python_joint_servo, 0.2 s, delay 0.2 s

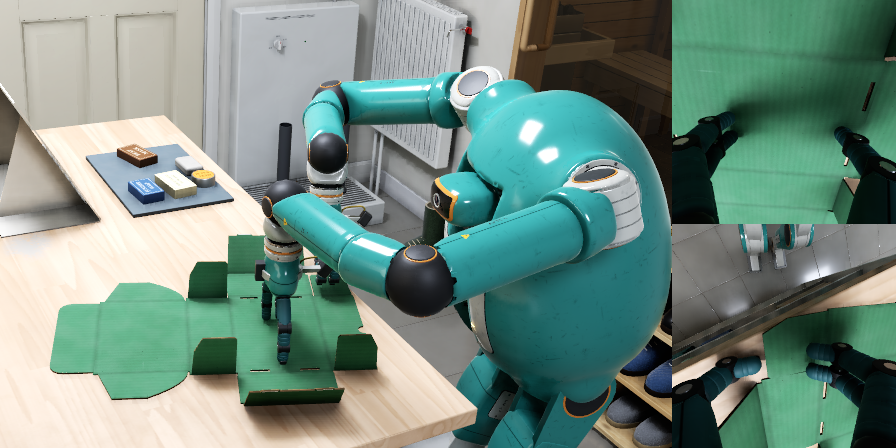R joints 63 58 -58 128 77 -82 -6, 344 -116 6, 2 22 -98, 9 97 22, 43, tips 0 -31 129, 12 30 131, -12 29 131. L joints 84 39 -70 94 82 -88 -23, 463 62 18, 0 -2 -100, 6 100 -2, 109, tips 0 65 144, 12 -61 147, -12 -60 147. Torso joints 478. Base. Camera 761 1395 900, -25 -86 -44, -97 24 7
right.servo_j([1.099, 1.013, -1.006, 2.229, 1.340, -1.428, -0.099])
right.gripper.move(0.043)
right.move_thumb(0.000, -0.031, 0.129)
right.move_index(0.012, 0.030, 0.131)
right.move_middle(-0.012, 0.029, 0.131)
left.servo_j([1.463, 0.688, -1.222, 1.637, 1.437, -1.530, -0.399])
left.gripper.move(0.109)
left.move_thumb(0.000, 0.065, 0.144)
left.move_index(0.012, -0.061, 0.147)
left.move_middle(-0.012, -0.060, 0.147)
torso.move(0.478)
base.move(0.000, 0.000, 0.000)

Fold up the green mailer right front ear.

right.servo_j([1.114, 0.988, -1.010, 2.219, 1.337, -1.438, -0.083])
right.move_middle(-0.012, 0.030, 0.131)
left.servo_j([1.458, 0.676, -1.237, 1.627, 1.425, -1.528, -0.387])
left.gripper.move(0.093)
left.move_thumb(0.000, 0.060, 0.146)
torso.move(0.477)
